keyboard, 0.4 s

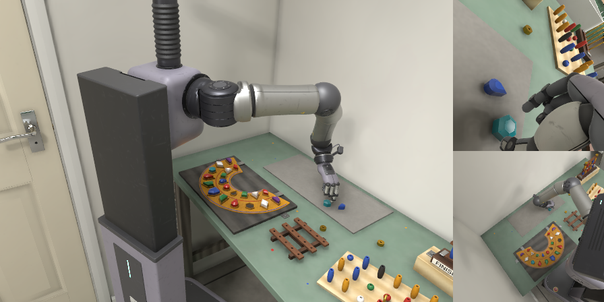R 365 721 983, 0 100 0, 21 0 -98, 22, tips 12 15 104, 12 64 105, 5 36 62, -8 33 55. Base. Camera 1527, 1 49 87, 100 -1 0

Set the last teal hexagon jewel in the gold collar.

> a1 f15 s1
